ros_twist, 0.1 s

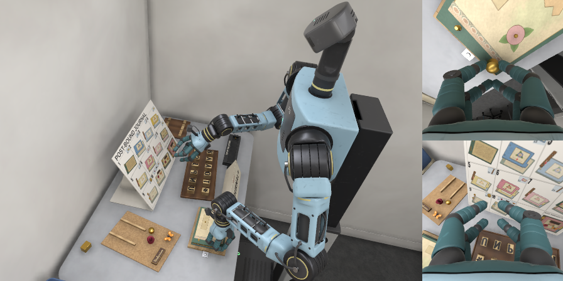R 483 -82 208, 71 27 -65, 36 -93 0, 16, tips 19 -16 131, 19 16 131, -19 16 131, -19 -16 131. L 248 186 48, -6 6 -100, -65 -76 -1, 15, tips 19 16 130, 19 -16 130, -19 -6 127, -19 6 127. Base. Camera 254 830 1083, 9 -76 -64, -98 -19 9

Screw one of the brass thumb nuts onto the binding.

right_twist: {linear: {x: 0.002, y: 0.003, z: -0.001}, angular: {x: 0.00, y: 0.00, z: 0.00}}
right_gripper: {position: 0.016}
right_thumb: {thumb_x: 0.000, thumb_y: 0.000, thumb_z: 0.000}
right_index: {index_x: 0.000, index_y: 0.000, index_z: 0.000}
right_middle: {middle_x: 0.000, middle_y: 0.000, middle_z: 0.000}
right_ring: {ring_x: 0.000, ring_y: 0.000, ring_z: 0.000}
left_twist: {linear: {x: 0.027, y: 0.020, z: -0.002}, angular: {x: 0.02, y: -0.02, z: -2.14}}
left_gripper: {position: 0.000}
left_thumb: {thumb_x: 0.000, thumb_y: 0.000, thumb_z: 0.000}
left_index: {index_x: 0.000, index_y: 0.000, index_z: 0.000}
left_middle: {middle_x: 0.000, middle_y: 0.000, middle_z: 0.000}
left_ring: {ring_x: 0.000, ring_y: 0.000, ring_z: 0.000}
cmd_vel: {linear: {x: 0.000, y: 0.000}, angular: {z: 0.00}}
